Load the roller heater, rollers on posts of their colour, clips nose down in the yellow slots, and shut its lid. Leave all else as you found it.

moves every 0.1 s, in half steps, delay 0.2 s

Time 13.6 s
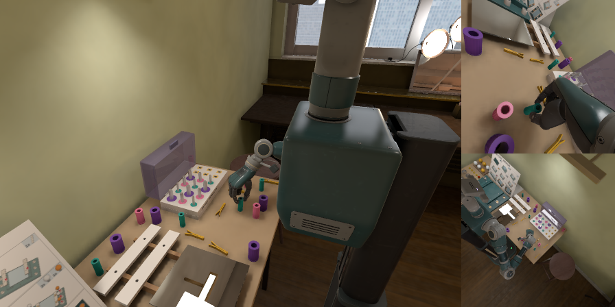C530 R514659431500600499410500455008t515529624i516560625m506544573r490540564l479539558e613611432

R451440527i501490497m500500497r500500497
R433436537500500500500m500500497r500500497l500501498e432500565
R425438542i501489497m500500497r500500497l500500498
R419442541
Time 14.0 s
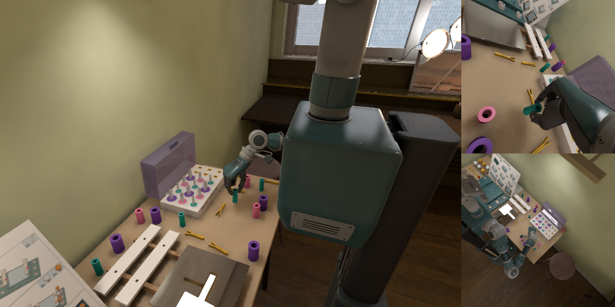C530 R505648436499600499411499455008t515529624i516560625m507544569r490540561l479540555e605610442

R419446541m500500497r500501497l500501498
R417452543
R415458543m500500497l500501498e407494540
R411468542m500500497r499501499l500501499
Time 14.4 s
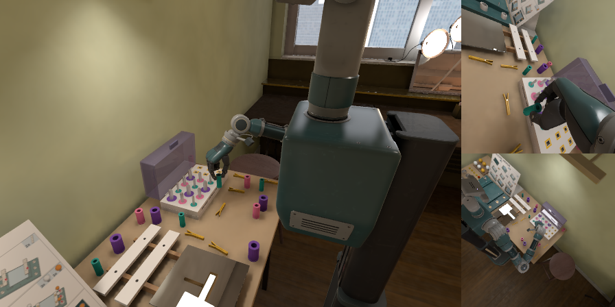C530 R488637445500600499411500454008t515529624i515560626m507544566r491540557l479541552e587607455

R411480540
R422498535
R443518524m500501500r500502499
R468522513
